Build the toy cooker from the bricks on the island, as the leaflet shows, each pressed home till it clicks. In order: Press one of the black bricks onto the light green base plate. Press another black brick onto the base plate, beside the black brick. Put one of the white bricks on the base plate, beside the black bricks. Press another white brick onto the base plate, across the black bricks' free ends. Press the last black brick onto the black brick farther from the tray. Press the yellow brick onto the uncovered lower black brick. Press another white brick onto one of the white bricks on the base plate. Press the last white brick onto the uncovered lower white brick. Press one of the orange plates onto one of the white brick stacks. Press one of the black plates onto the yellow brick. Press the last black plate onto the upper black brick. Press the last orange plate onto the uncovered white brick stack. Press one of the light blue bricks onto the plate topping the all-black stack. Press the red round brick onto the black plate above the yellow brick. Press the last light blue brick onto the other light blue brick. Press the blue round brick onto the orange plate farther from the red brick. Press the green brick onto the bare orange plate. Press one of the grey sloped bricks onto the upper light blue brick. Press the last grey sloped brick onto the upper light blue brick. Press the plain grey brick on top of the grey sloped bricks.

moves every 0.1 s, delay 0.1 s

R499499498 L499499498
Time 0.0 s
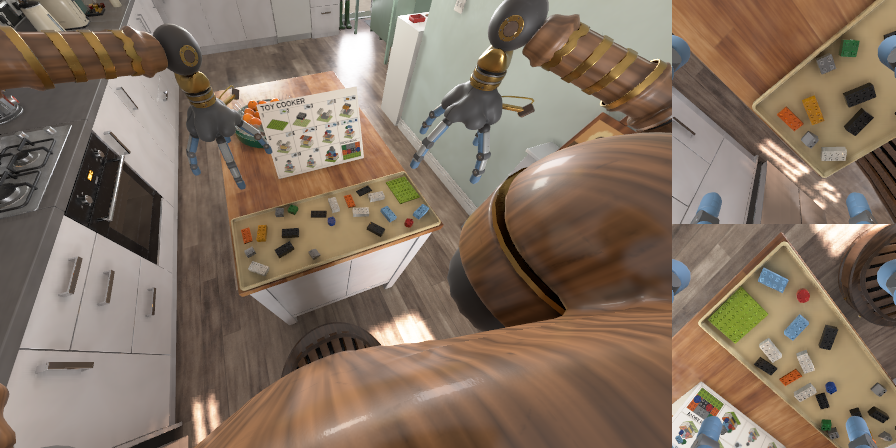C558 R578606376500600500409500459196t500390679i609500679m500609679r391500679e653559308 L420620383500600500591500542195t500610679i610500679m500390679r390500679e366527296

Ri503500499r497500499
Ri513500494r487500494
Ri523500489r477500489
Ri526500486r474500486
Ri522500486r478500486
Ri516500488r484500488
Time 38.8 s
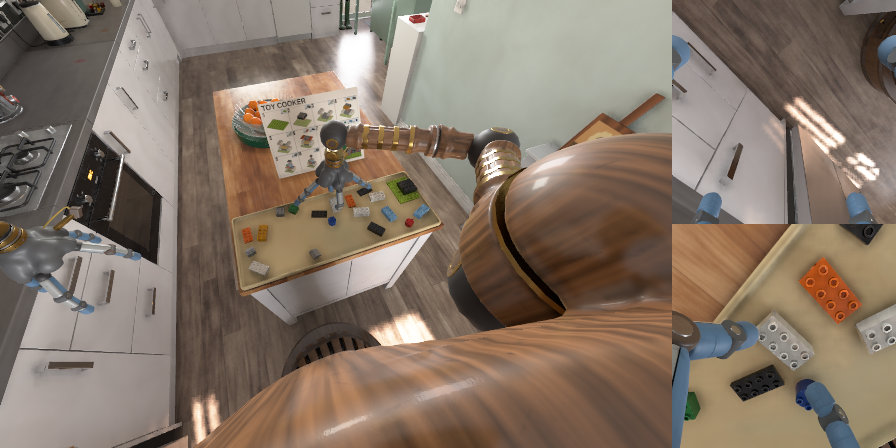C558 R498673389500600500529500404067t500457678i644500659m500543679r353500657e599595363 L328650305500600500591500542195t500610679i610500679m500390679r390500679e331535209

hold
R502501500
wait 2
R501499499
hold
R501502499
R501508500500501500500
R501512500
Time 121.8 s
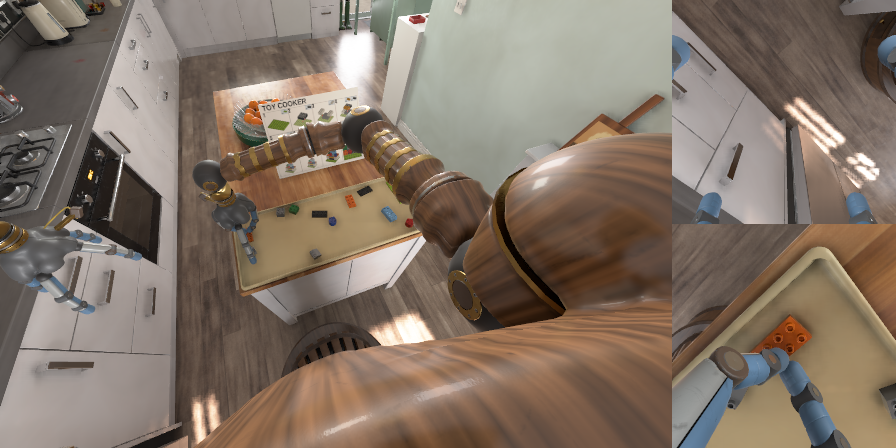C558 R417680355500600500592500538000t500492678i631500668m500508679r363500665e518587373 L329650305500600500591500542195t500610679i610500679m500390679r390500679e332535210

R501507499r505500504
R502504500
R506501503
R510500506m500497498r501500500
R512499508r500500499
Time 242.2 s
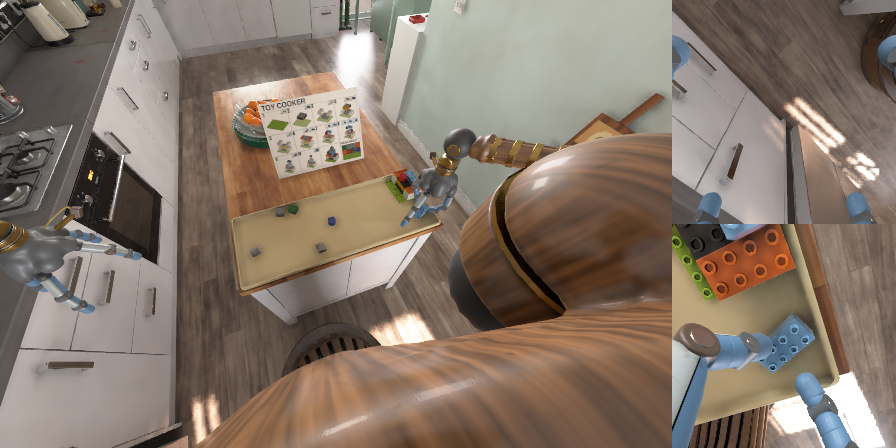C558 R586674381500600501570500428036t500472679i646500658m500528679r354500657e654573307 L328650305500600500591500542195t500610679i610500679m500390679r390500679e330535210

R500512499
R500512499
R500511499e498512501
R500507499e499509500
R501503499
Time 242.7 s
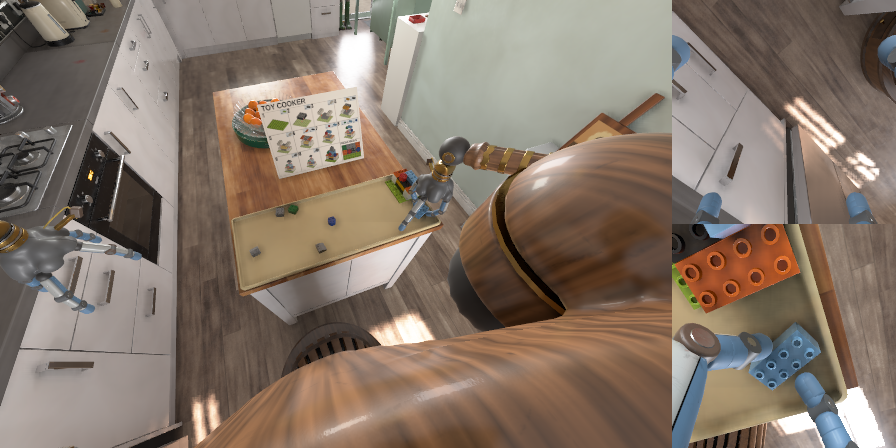C558 R586681381500600499570499428036t500472679i646500658m500528679r354500657e653578308 L328650305500600500591500542195t500610679i610500679m500390679r390500679e330535210

R501501499
hold
hold
Rt500502500m500497500
Rt500504500m500495500
Rt500505500m500494500
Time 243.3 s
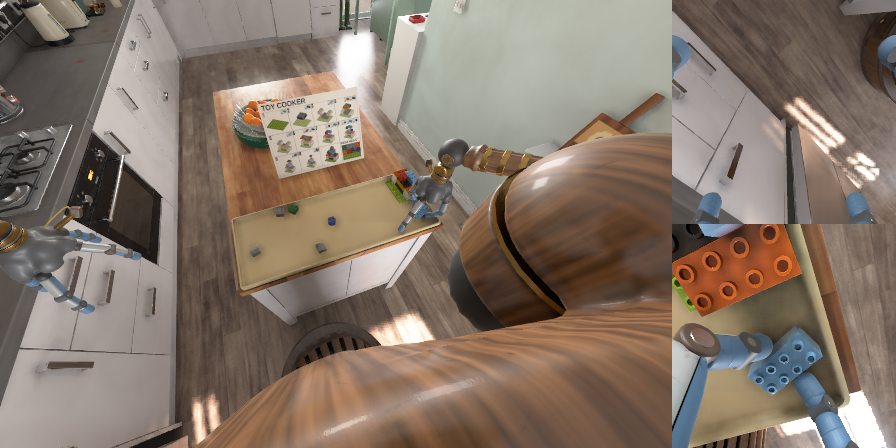C558 R586682381500600500570500428036t500473679i646500658m500528679r354500657e653578308 L328650305500600500591500542195t500610679i610500679m500390679r390500679e330535210

Rt500504500m500494499
Rt500501500m500498499
Rt500502498i496500503m500495497r504500504
Ri493500506r506500505
Rt500504498i492500506m500494497r508500506
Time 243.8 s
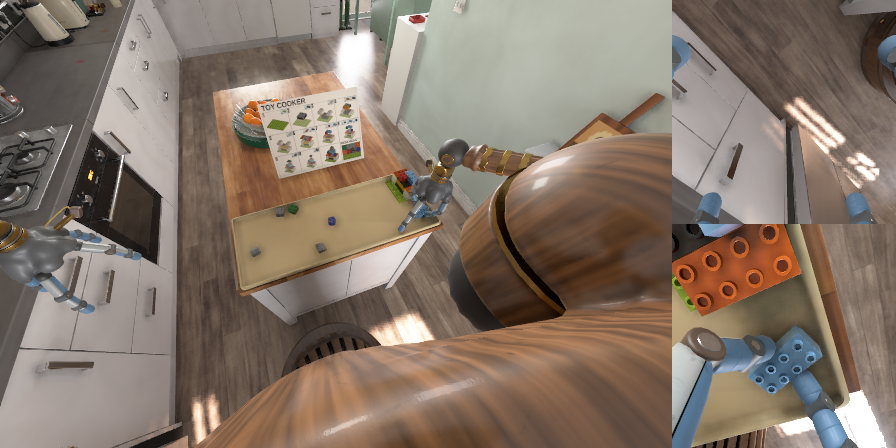C558 R586682381500600500570500428029t500476679i645500658m500524679r354500658e653578308 L328650305500600500591500542195t500610679i610500679m500390679r390500679e330535210

Ri493500505m500495498r507500505
Ri493500505r507500505
hold
R500498499t500507497m500491496
R500494499t500515493i498500502m500478489r503500502
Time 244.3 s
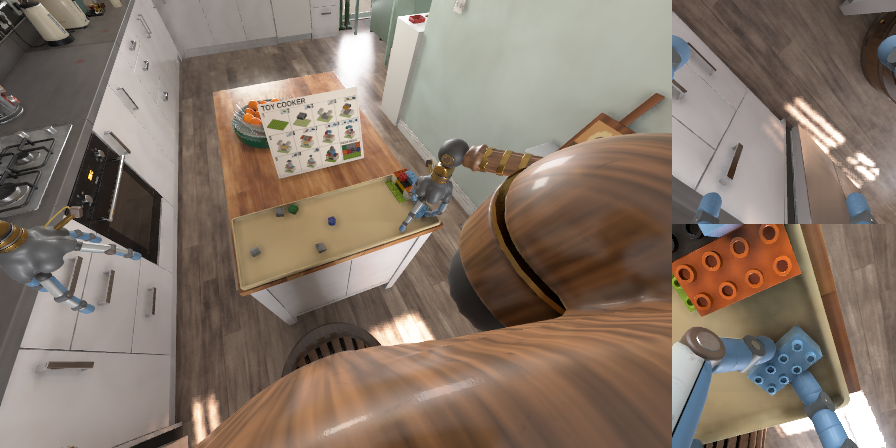C558 R586682381500600500570500428028t500476679i634500666m500523679r365500666e653578308 L328650305500600500591500542195t500610679i610500679m500390679r390500679e330535210

R500488499t500524486i495500503m500465478r505500504
R500481501500499500500t500528482i492500505m500459471r508500505
R499474504500495500500t500528482i492500505r508500505
R497471513500486501500i492500505r508500505
R495470522500477501500i492500504r508500504
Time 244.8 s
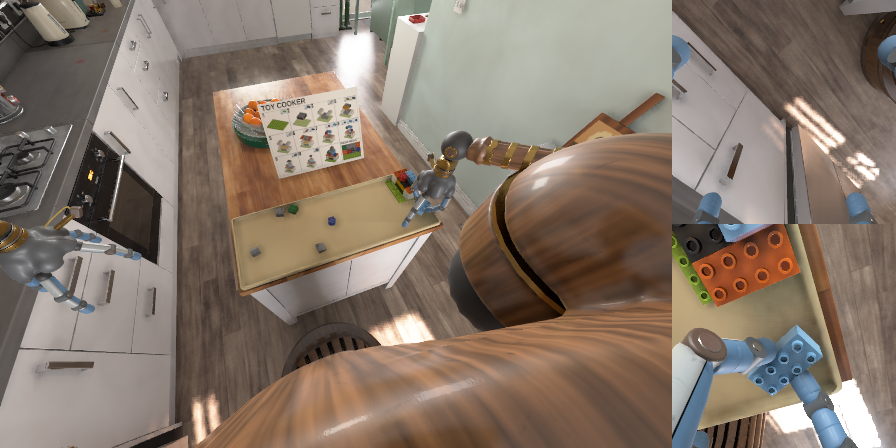C558 R586675382500600500572500431025t500478678i627500671m501522678r373500671e653573308 L328649305500600500591500542195t500610679i610500679m500390679r390500679e330535210

R494472528500472500500
R494475530500470500500i495500502m499460471
R494480530500469501500i496500502r504500502e487491526
R494486529500469501500e488496523
R495491529501470500500e487498523
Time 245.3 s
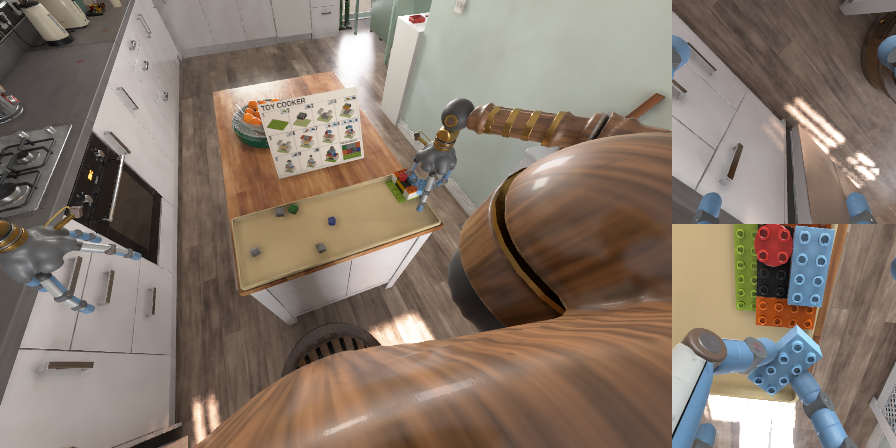C558 R583660397499600499597500475025t500478678i618500676m500522678r381500676e649563320 L328649305500600500591500542195t500610679i610500679m500390679r390500679e331535210

R495494528501471500500
R495498525501474500500
R495499522501478500500
R497503516501483500500
R498509510501488500500
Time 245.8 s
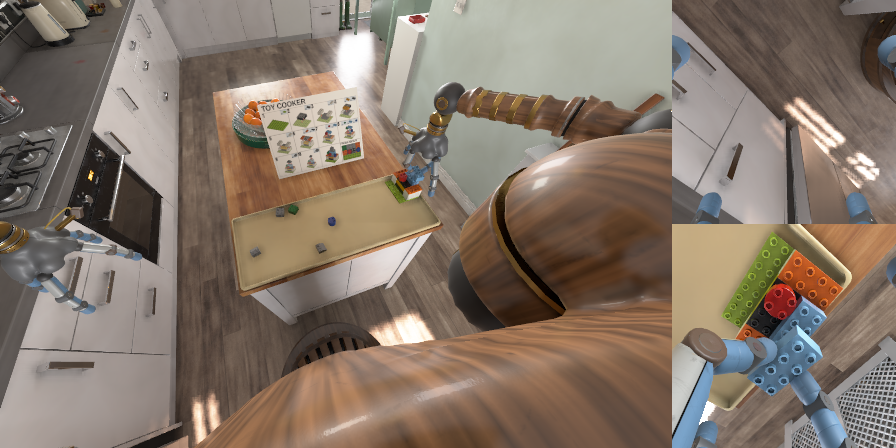C558 R580659412499600499596501526025t500478678i616500677m500522678r384500677e642563331 L328650305500600500591500542195t500610679i610500679m500390679r390500679e330536210

R499510504500494500500
R500508501500498500500
hold
R500501499501500500500
hold
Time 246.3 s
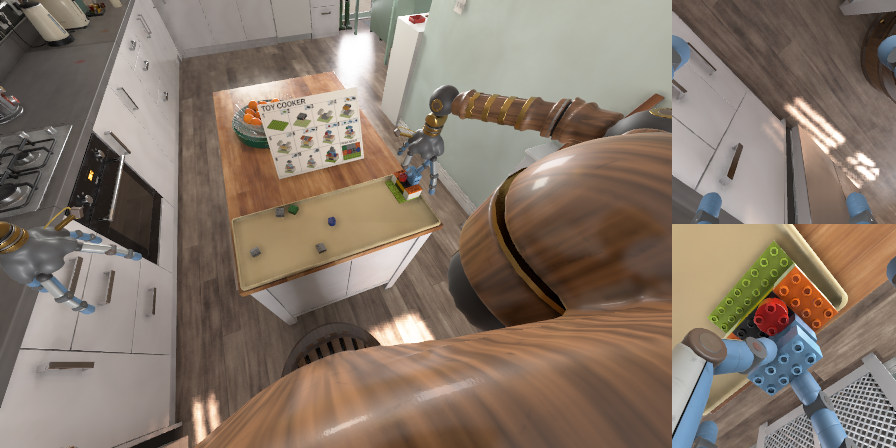C558 R579663415499600499593501538025t500478678i616500677m500522678r384500677e640566334 L328650305500600500591500542195t500610679i610500679m500390679r390500679e330535210

hold
R499501498
R499503498500499499500
R499503499
R500501500
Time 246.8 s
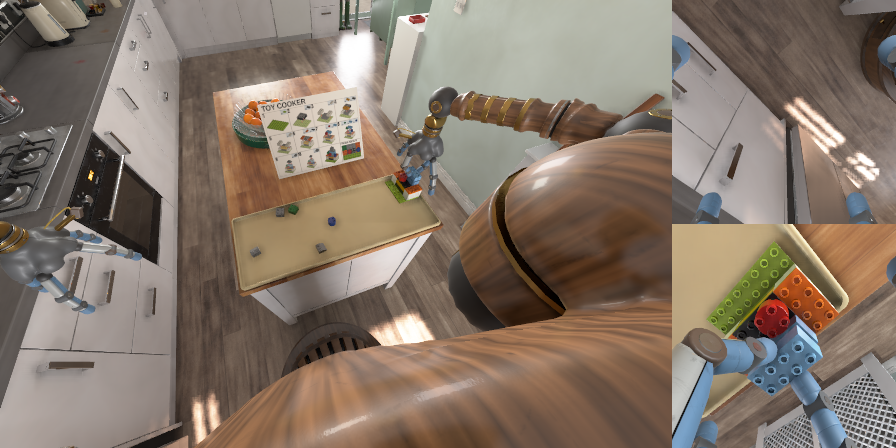C558 R579664415500600500592500538025t500478678i616500677m500522678r384500677e640566334 L328650305500600500591500542195t500610679i610500679m500390679r390500679e330536210

R500500500
hold
R499500498
hold
R501500498
hold
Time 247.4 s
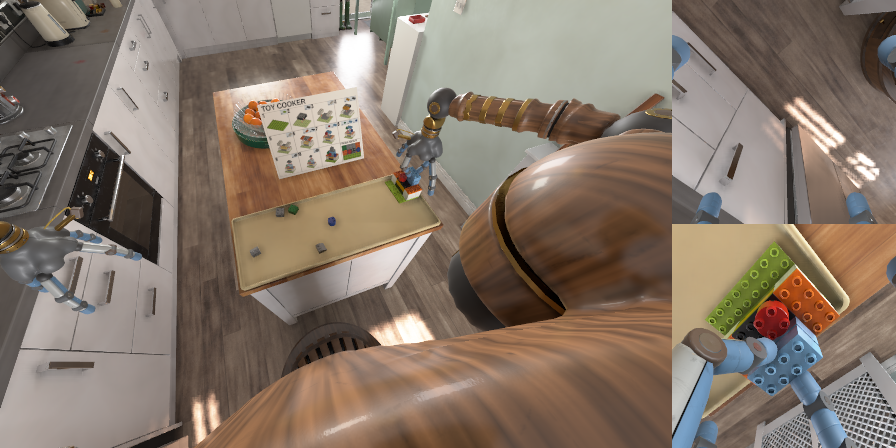C558 R579665415500600500592500538025t500478678i616500677m500522678r384500677e639566334 L328650305500600500591500542195t500610679i610500679m500390679r390500679e330536210

R501502499
R500504499
R500507499
R500511499
R500514499
R501516499
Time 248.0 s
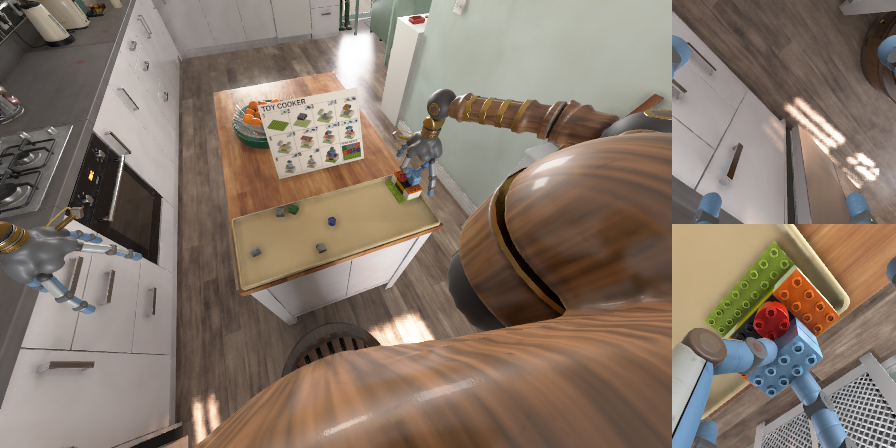C558 R579666415500600500592500538024t500478678i616500677m500522678r384500677e639567335 L328650305500600500591500542195t500610679i610500679m500390679r390500679e331536211

R501514499
hold
hold
hold
R501508499
R501504499t500520488m500468480
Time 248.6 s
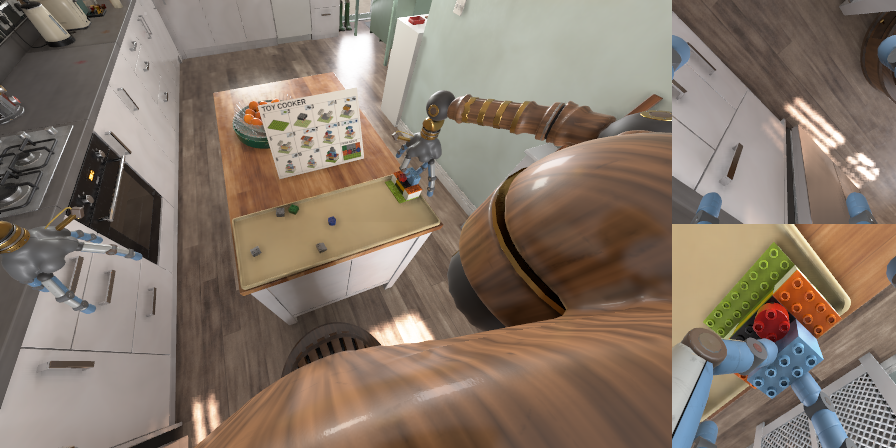C558 R579666416500600500592500538024t500479677i616500677m500522678r384500677e639567336 L328650306500600500591500542195t500610679i610500679m500390679r390500679e331536211

R501502499t500507497m500488495
R501500499t500499500m500500501
R501499499m500501500
R500499499t500499499m500502499
R500498499t500499499m500502499
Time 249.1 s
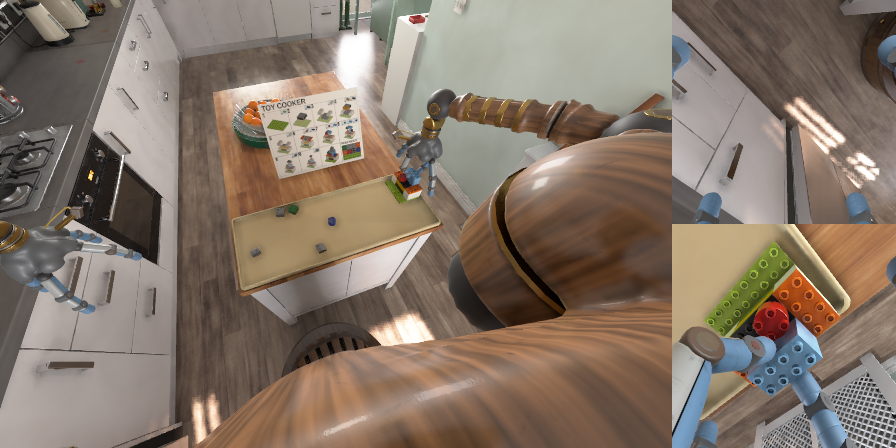C558 R579666415500600500592500538028t500476678i616500677m500524679r384500677e639566335 L328650305500600500591500542195t500610679i610500679m500390679r390500679e330536210

R500497499t500495499i506500497m500506499r495500497
Rt500488500i517500491m500511500r483500491
Rt500490501i523500486m500509501r480500488
Rr484500490
R500499499t500499501i514500489r486500489
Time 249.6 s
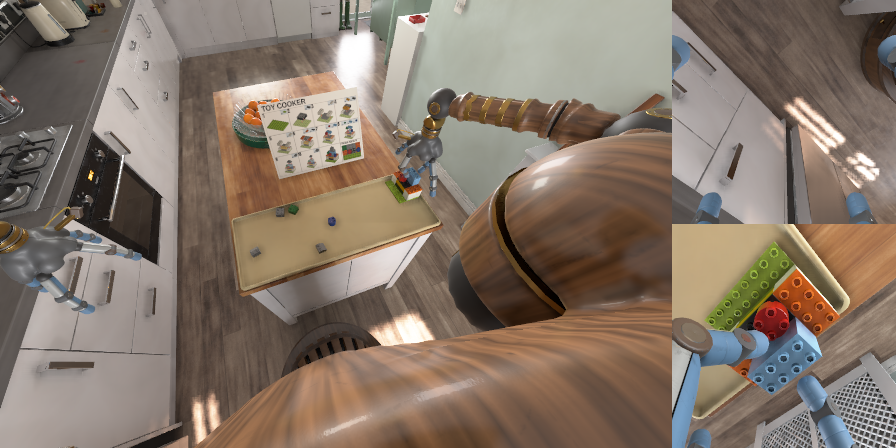C558 R579665415500600500592500538048t500466678i630500670m500533678r371500670e639566334 L328650305500600500591500542195t500610679i610500679m500390679r390500679e330535210

R500498499i509500493r489500492
R500494499i507500495m500501500r492500493
R499489498i504500497m500499500r495500496
R495482496t500501500m500499500
R489479492t500502500m500497500
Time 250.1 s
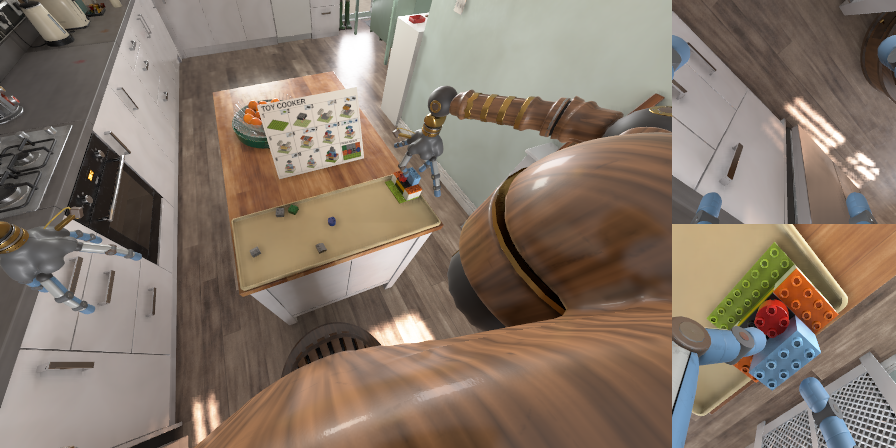C558 R579663415500600500592500538051t500465679i646500658m500535679r355500658e640564334 L328650305500600500591500542195t500610679i610500679m500390679r390500679e330535210

R477485486t500503499m500496498r501500501e497496504
R465495480t500510496i497500503m500485494r505500505
R459503476500501500500t500504500i500500499m500496500r501500500
R458507476i500500499r499500499
R457509475t500499503i502500498
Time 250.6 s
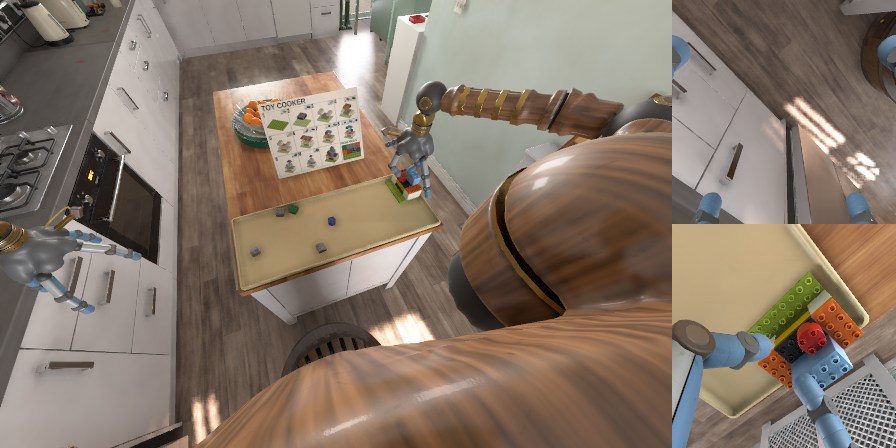C558 R564657407500600500593499538033t500473676i644500659m500525675r357500660e638562337 L328650305500600500591500542195t500610679i610500679m500390679r390500679e330535210

R457509475t500507497i498500502m500489495r501500501
R459510475t500501501i501500500m500500501r499500500
R459510476e482514519
R458509476500501501500r499500499
R458509476t500499500
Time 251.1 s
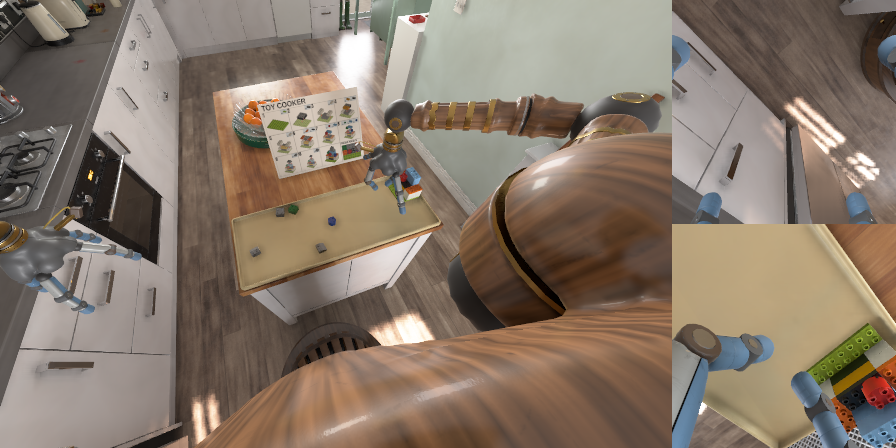C558 R541663394501600500593499537033t500473679i646500658m500525678r354500657e630566346 L328650305500600500591500542195t500610679i610500679m500390679r390500679e331535210

R458509475
R458510475r497500497
R458510475
R459509476500501500500e469518521
R460509476
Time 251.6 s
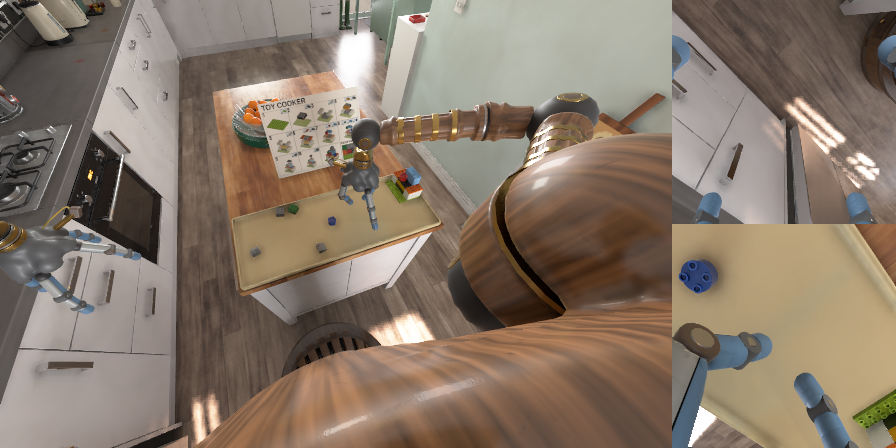C558 R518668381500600500593500536036t500472679i646500658m500528679r357500660e616572358 L328649305500600500591500542195t500610679i610500679m500390679r390500679e331535210

R462509478
R468507481
R475505485
R484504489
R490502493
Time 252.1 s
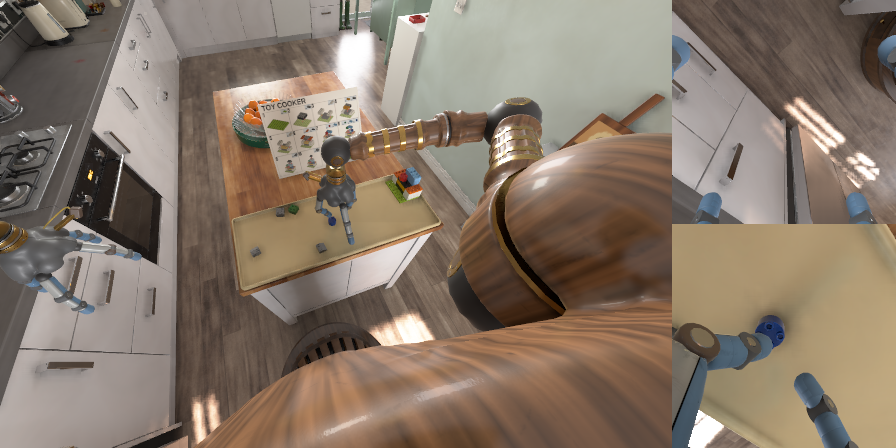C558 R499673371501600500594499535036t500472679i646500658m500528679r357500660e600579367 L328650305500600500591500542195t500610679i610500679m500390679r390500679e331535210

R496501496
hold
hold
R501499500
hold
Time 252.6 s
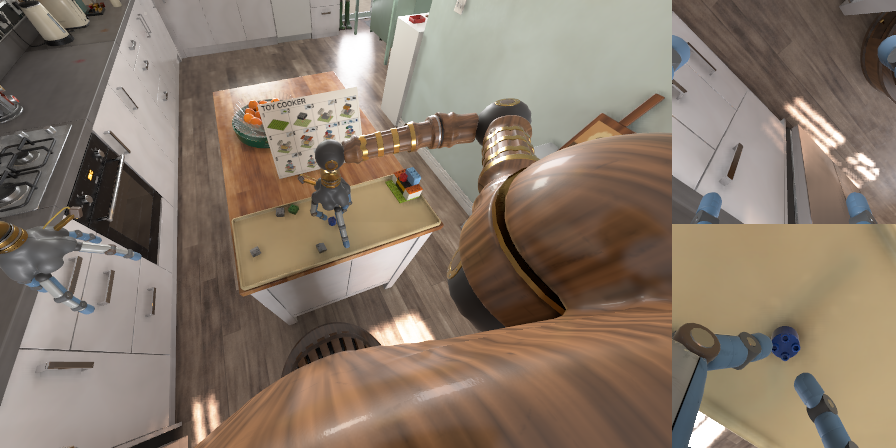C558 R496673369500600500593500536036t500472679i646500658m500528679r357500660e597580368 L328650305500600500591500542195t500610679i610500679m500390679r390500679e331535210

hold
hold
R502500500
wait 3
R501505499
R501511499500501501500
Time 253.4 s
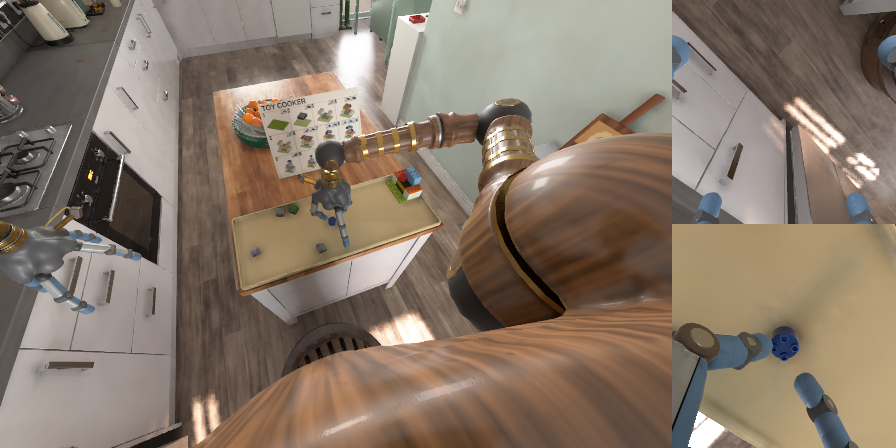C558 R496673369500600500593500535036t500472679i646500658m500528679r357500660e598580368 L328650305500600500591500542195t500610679i610500679m500390679r390500679e331535210

R501513500
R501512500
R501512499
R501511499
R501507500
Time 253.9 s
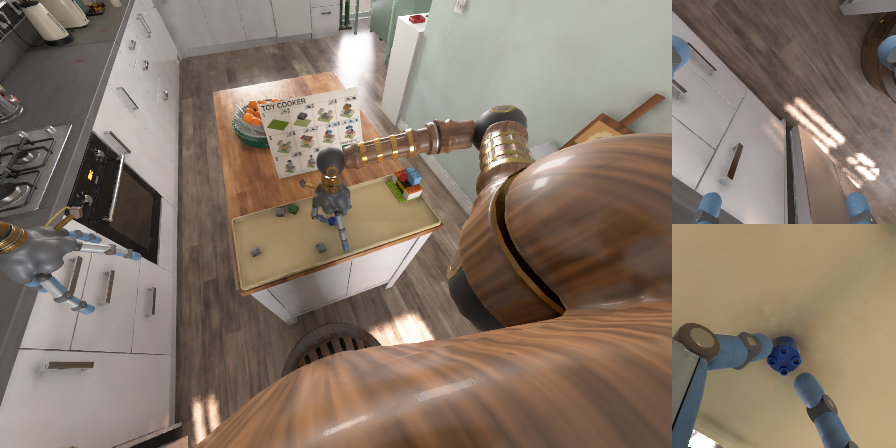C558 R496680369500600500594500535036t500472679i646500658m500528679r357500660e597584367 L328650305500600500591500542195t500610679i610500679m500390679r390500679e331535209

R501503500
hold
R501500499
Rt500502500m500497500r497500497
Rt500504500m500495500
Rt500504500m500495500
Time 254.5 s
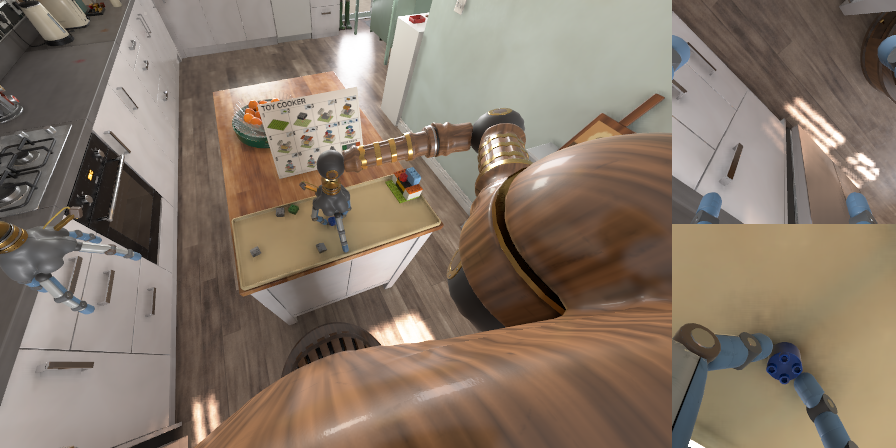C558 R496682369500600500594500535034t500473679i646500658m500527679r357500660e597585367 L328650305500600500591500542195t500610679i610500679m500390679r390500679e331535210

Rt500504500m500494499r497500497
Rt500501500m500498499
Rt500502498i498500502m500495497r499500499
Ri495500504r501500501
Rt500504498i494500505m500494498r502500502
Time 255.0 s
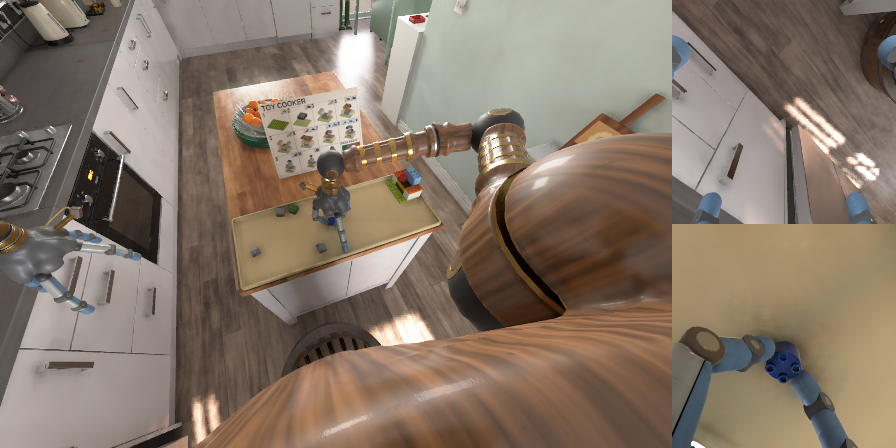C558 R496682369500600500594500535029t500475679i645500658m500523679r358500661e597585367 L328650305500600500591500542195t500610679i610500679m500390679r390500679e331535210

Ri495500504r502500502
Ri494500505r502500502
Ri494500505
Rt500506498i496500503m500491496
R502494500t500515493i499500501m500478488e500500500
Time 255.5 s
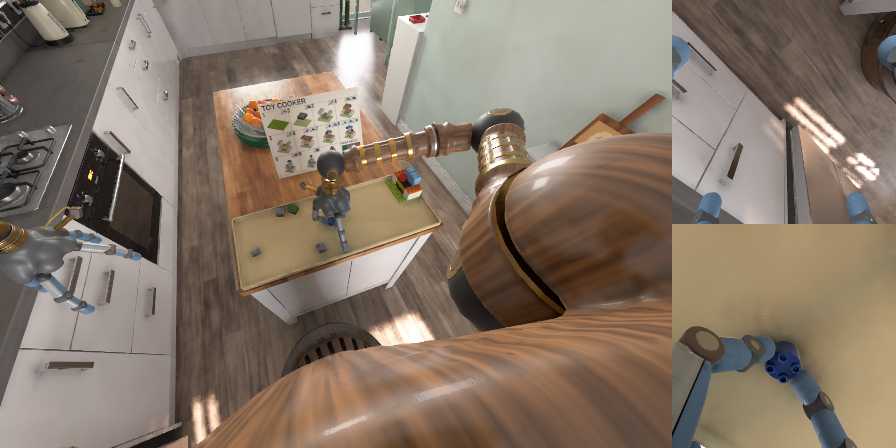C558 R496682369500600500594500535028t500476679i636500666m500523679r362500664e597585367 L328650305500600500591500542195t500610679i610500679m500390679r390500679e331535210

R503488500t500524486i499500501m500465477r502500502e501497500
R508483502t500529481i495500503m500459470r505500504e506491499
R515480505i495500503r507500505e513487496
R528482510t500528482i496500503r506500504e524485490
R539486514i493500504r504500503e532485484
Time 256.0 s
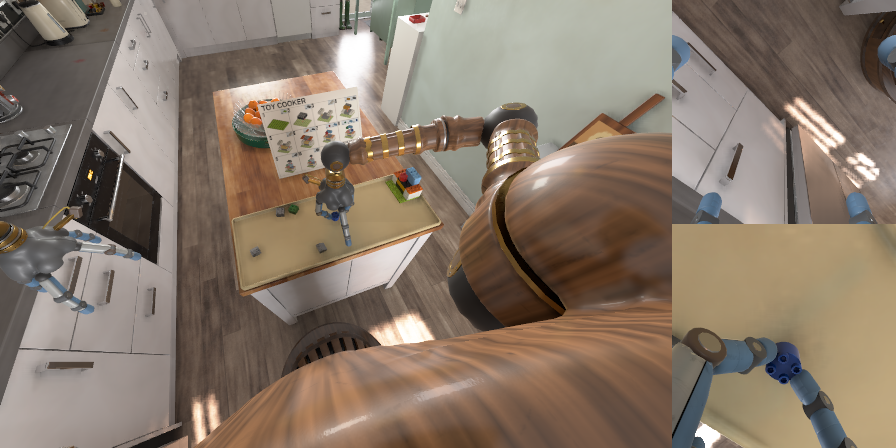C558 R500675371499600500594500535025t500478678i631500669m500522679r367500669e601582366 L328650305500600500591500542195t500610679i610500679m500390679r390500679e331535209

R545488516499499500500m500459470r505500503e536485480
R546488517i496500502r505500503
R546489518i496500502r502500501
R546489518i495500503r503500502
R546488517
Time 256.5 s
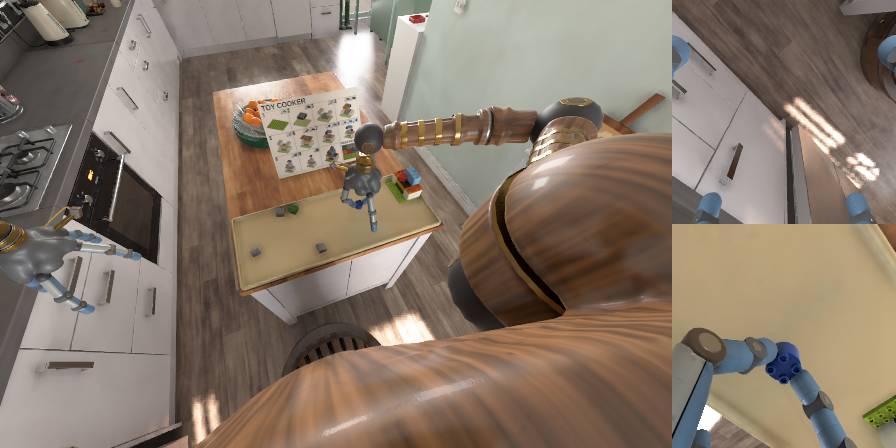C558 R524668380499600500593501536025t500478678i624500673m500522679r373500672e620572354 L328650305500600500591500542195t500610679i610500679m500390679r390500679e331535210

R546488517e526488476
R546488517
R546488517r499500499
R546488518500499499500
R546489517
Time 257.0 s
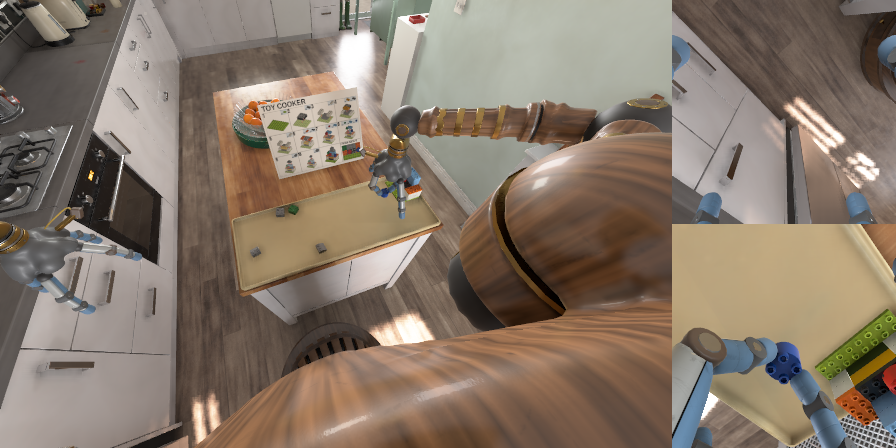C558 R549662390499600499593501536025t500478678i620500676m500522679r375500674e635565340 L328650305500600500591500542195t500610679i610500679m500390679r390500679e330536210

R545489517r502500501
R543489516e513493482
R539491514r504500502e512497483
R534495512
R522505508
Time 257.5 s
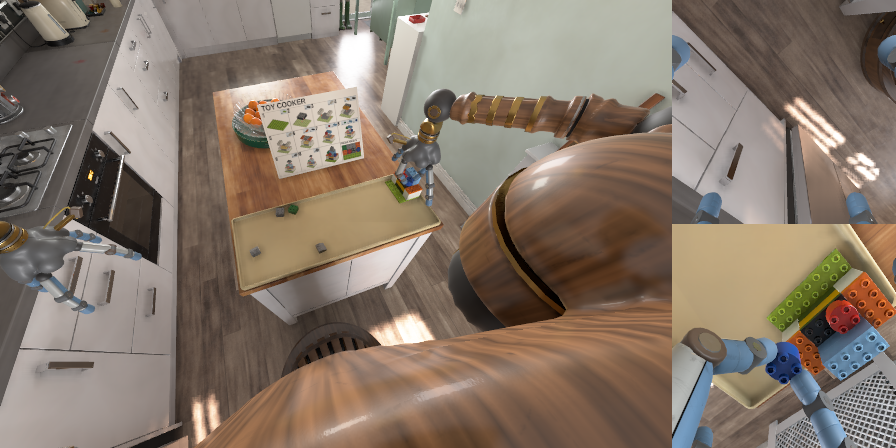C558 R572657399499600499593501537025t500478678i620500676m500522679r377500674e643559329 L328650305500600500591500542195t500610679i610500679m500390679r390500679e330535210

R511514504t500527483r503500501
R504515501
R501510499
R500505498r503500501
R500501498501499500500
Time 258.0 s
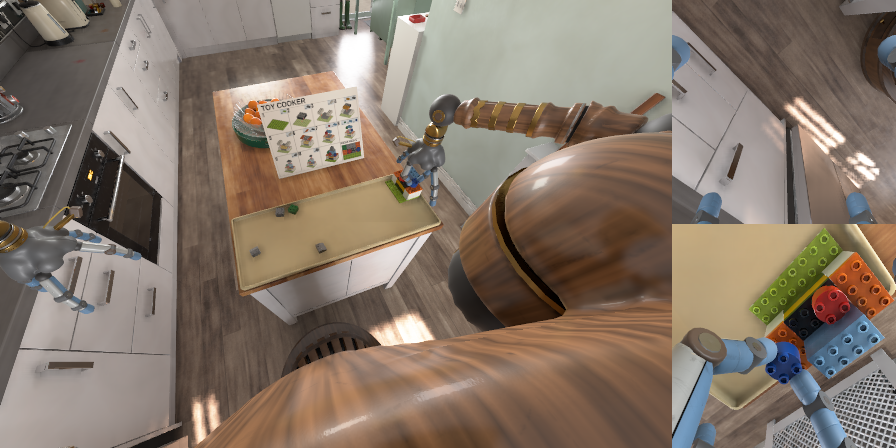C558 R576663401500600499593500537025t500478678i620500676m500522679r381500676e644562327 L328650305500600500591500542195t500610679i610500679m500390679r390500679e331535210

hold
hold
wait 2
R499499499
hold
hold
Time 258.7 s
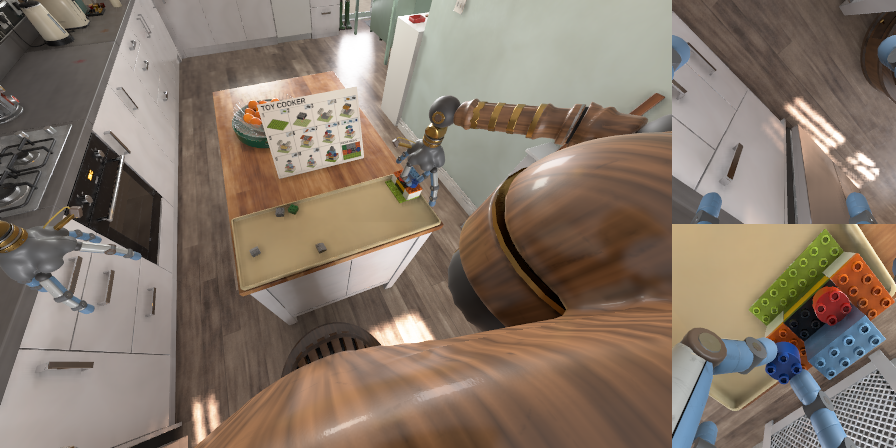C558 R576663401500600500593500537025t500478678i620500676m500522679r384500677e644562327 L328649305500600500591500542195t500610679i610500679m500390679r390500679e330535210

hold
R500505498500501500500
R500510498500502500500
R500512499
R500511500
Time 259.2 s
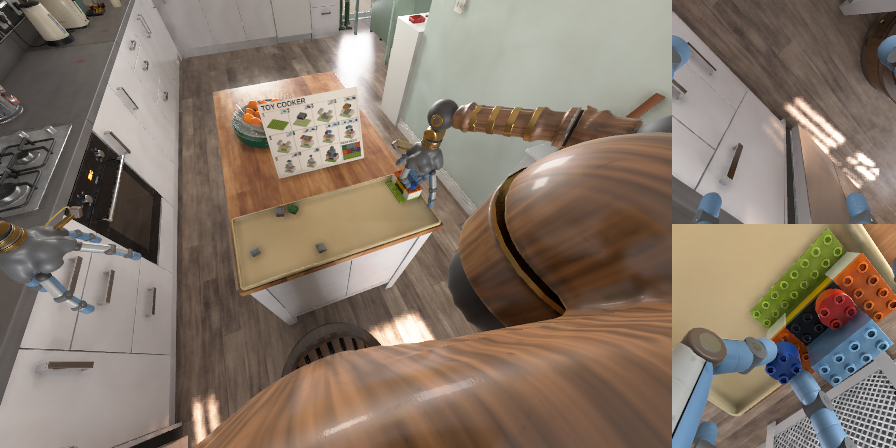C558 R576666401500600499593500536025t500478678i620500676m500522679r384500677e644564328 L328649305500600500591500542195t500610679i610500679m500390679r390500679e330535210

R500508499
R501504499
hold
R500500500
R499500499
